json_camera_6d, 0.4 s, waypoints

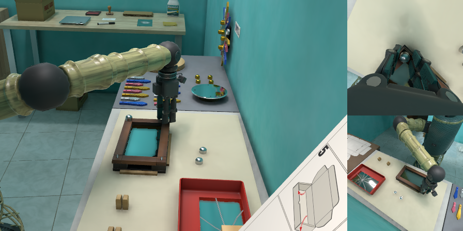R -26 1 1356, -3 90 44, 43 41 -80, 32. Base. Camera 694, 3 -89 -45
{"arm": {"position": [-0.026, 0.001, 1.356], "rotation": [0.904, -0.164, 0.395, 0.426, 0.414, -0.804], "gripper": 0.032}, "base": [0.000, 0.000, 0.000]}

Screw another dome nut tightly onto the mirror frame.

{"arm": {"position": [-0.027, 0.001, 1.356], "rotation": [0.991, 0.090, -0.099, -0.129, 0.438, -0.889], "gripper": 0.018}, "base": [0.000, 0.000, 0.000]}
